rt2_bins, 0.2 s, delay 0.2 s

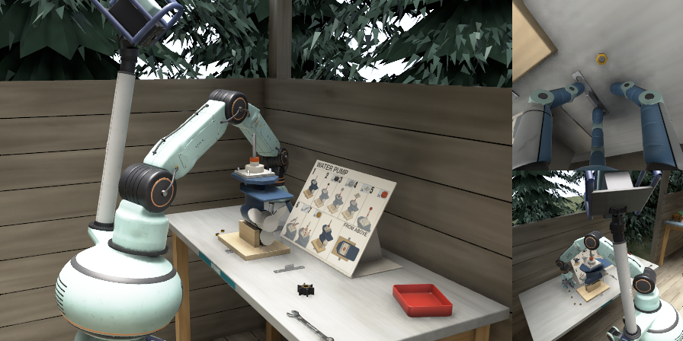R 510 229 737, 0 -8 -100, 88 46 -4, 45, tips 0 -31 147, 26 15 147, -27 16 147. Base. Camera -430 -1376 1313, 46 87 -20, 88 -47 0

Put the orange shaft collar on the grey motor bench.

0 128 128 136 128 128 128 174 128 128 128 128 128 128 128 128 128 128 128 128
